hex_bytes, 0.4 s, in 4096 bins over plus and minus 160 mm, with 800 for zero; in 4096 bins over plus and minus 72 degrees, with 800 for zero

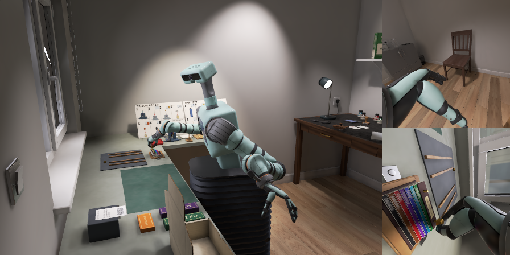R -285 595 1885, -17 82 54, -95 0 -30, 5, tips 13 26 104, 13 50 105, 6 37 54. L 285 533 865, -18 82 -54, -94 2 34, 81, tips 13 10 103, 18 -89 104, 3 -90 105. Base. Camera 649, -1 24 97, 100 2 0

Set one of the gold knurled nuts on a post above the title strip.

81D816839800800800FFF800800800800800800800800800800800800800800800000800800800800800800800800800800800800
